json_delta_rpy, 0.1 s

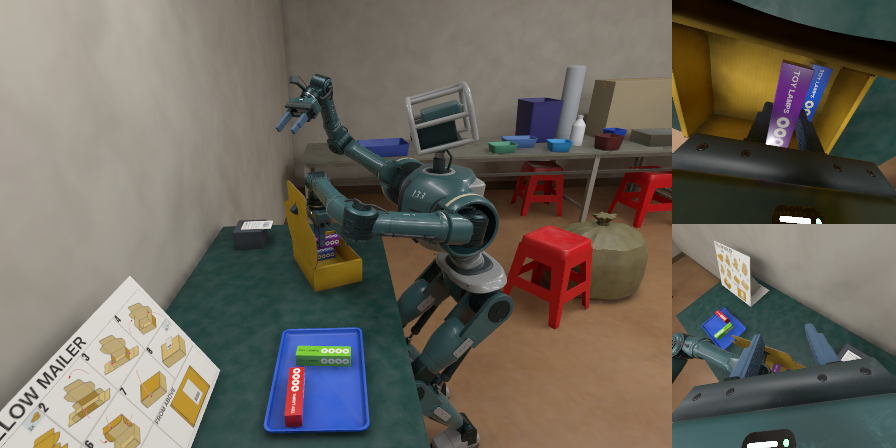R 479 -171 463, 66 49 -57, 60 -80 1, 58. L 410 -77 98, 0 0 -100, 13 -99 0, 32. Base. Camera 611 1110 672, -20 -90 -39, -97 23 -4

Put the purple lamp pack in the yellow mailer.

{"left": {"position": {"x": -0.2, "y": -0.3, "z": -14.1}, "grip": 0.27}}
